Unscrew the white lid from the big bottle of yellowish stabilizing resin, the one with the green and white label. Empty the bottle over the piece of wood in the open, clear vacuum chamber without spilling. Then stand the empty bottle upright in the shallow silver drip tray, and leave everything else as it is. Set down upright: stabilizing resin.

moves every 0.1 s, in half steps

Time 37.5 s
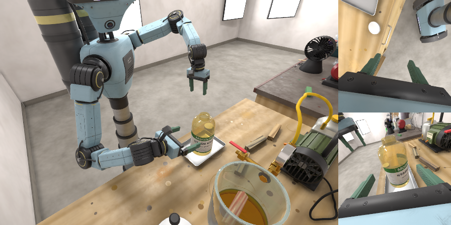C537 R517626373577526558560500420110e413644368 L538622451506600494427509568072e513545523

done
